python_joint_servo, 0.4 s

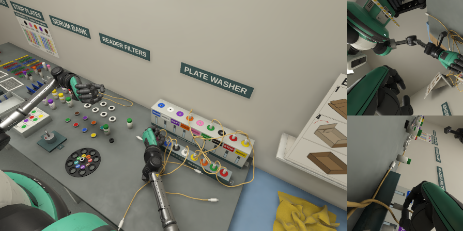R joints 25 27 -55 95 -30 -18 -8, 556 -6 75, 94 -8 -32, 12 99 11, 0, tips 16 38 107, 19 53 109, 7 44 68, -10 41 61, -21 40 55. L joints 20 36 -1 87 131 -93 -167, 463 189 277, 54 -84 10, 84 54 0, 6, tips 17 -32 106, 18 -62 108, 6 -44 74, -10 -40 66, -21 -39 59. Torso joints 352. Base. Camera 77 -306 754, 63 32 -70, 51 -86 7
right.servo_j([0.429, 0.474, -0.952, 1.650, -0.522, -0.321, -0.133])
right.gripper.move(0.000)
right.move_thumb(0.016, 0.038, 0.107)
right.move_index(0.019, 0.053, 0.109)
right.move_middle(0.007, 0.044, 0.068)
right.move_ring(-0.010, 0.041, 0.061)
right.move_little(-0.021, 0.040, 0.055)
left.servo_j([0.353, 0.620, -0.025, 1.527, 2.288, -1.626, -2.923])
left.gripper.move(0.006)
left.move_thumb(0.017, -0.032, 0.106)
left.move_index(0.018, -0.062, 0.108)
left.move_middle(0.006, -0.044, 0.074)
left.move_ring(-0.010, -0.040, 0.066)
left.move_little(-0.021, -0.039, 0.059)
torso.move(0.352)
base.move(0.000, 0.000, 0.000)

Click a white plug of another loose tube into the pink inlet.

right.servo_j([0.413, 0.470, -0.945, 1.641, -0.537, -0.312, -0.130])
right.move_thumb(0.018, 0.046, 0.103)
right.move_index(0.020, 0.045, 0.103)
right.move_middle(0.007, 0.044, 0.069)
left.servo_j([0.358, 0.619, -0.028, 1.522, 2.287, -1.627, -2.923])
left.move_thumb(0.018, -0.032, 0.106)
left.move_index(0.018, -0.062, 0.107)
left.move_ring(-0.010, -0.039, 0.066)
